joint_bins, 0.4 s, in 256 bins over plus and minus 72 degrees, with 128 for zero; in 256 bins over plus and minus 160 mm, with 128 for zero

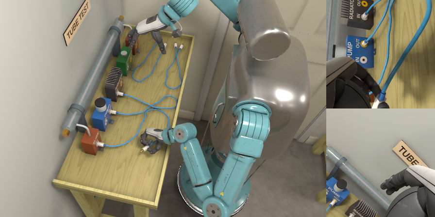R joints 132 8 -84 90 -91 96 -98, 443 33 417, 0 0 -100, 100 0 0, 96, tips 15 -12 123, 21 106 124, 4 106 125. L joints 8 42 -30 143 2 -83 -1, 399 239 59, 35 45 -82, -79 62 0, 3, tips 17 -33 106, 18 -58 107, 7 -44 65. Torso joints 328. Base. Camera 267 761 1108, 8 -57 -81, -98 -21 5

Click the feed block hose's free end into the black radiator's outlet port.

128 128 128 128 128 128 128 255 128 128 128 128 128 128 128 128 128 144 105 103 122 124 123 113 0 128 128 128 128 128 128 128 127 127 128 128 128 128
